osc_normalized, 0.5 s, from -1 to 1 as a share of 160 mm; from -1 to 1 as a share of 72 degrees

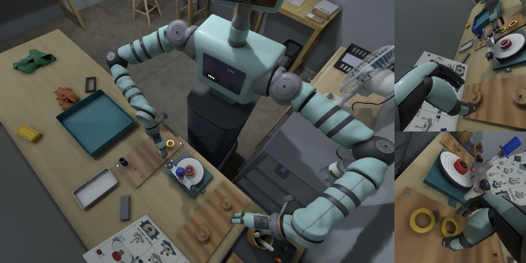R 409 -91 37, 0 0 -100, 50 87 0, 54, tips 13 7 105, 17 71 105, 3 75 105. L 486 345 196, 8 -15 -99, -50 85 -17, 41, tips 12 -12 105, 17 -66 105, 3 -66 105. Base. Camera 609 209 850, -41 -24 -88, -58 81 5

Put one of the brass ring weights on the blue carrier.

[0.002, -0.002, -0.104, 0.000, 0.000, 0.000, -0.29, 0.001, -0.009, -0.001, 0.000, 0.002, -0.001, 0.000, -0.022, 0.000, -0.001, 0.002, 0.000, 0.000, 0.000, 0.000, -0.02, 0.000, 0.000, 0.000, 0.000, 0.000, 0.000, 0.000, 0.000, 0.000, 0.000, 0.000, 0.000]
